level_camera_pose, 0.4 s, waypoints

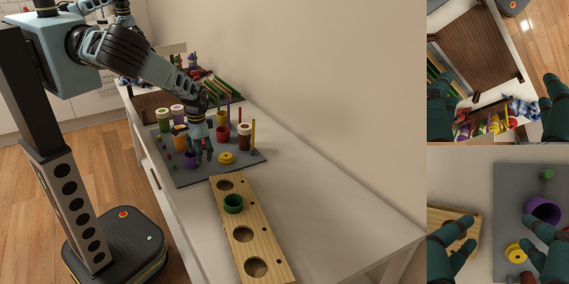R -74 589 818, 0 100 -1, -42 1 91, 60, tips 19 -38 131, 19 38 131, -19 38 131, -19 -38 131. L -410 360 1415, 0 100 5, -100 0 8, 112, tips 19 66 131, 19 -66 131, -19 -66 131, -19 66 131. Base. Camera 707, -3 55 83, 100 5 0
R481647454500600499458501591060t500500500i500500500m500500500r500500500 L398590604500600505400500508112t500500500i500500500m500500500r500500500 B500500500

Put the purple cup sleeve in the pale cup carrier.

R471652472500600500458500591061i500501500
